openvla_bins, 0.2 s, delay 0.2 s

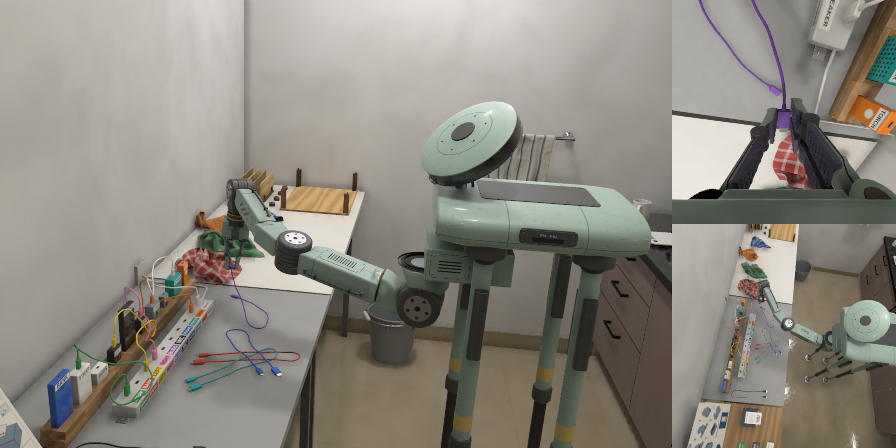R -330 123 2121, -15 93 35, -99 -10 -14, 16. Base. Camera 1734, 4 -95 -31

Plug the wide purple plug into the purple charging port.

134 112 121 117 150 145 1 128 128 128
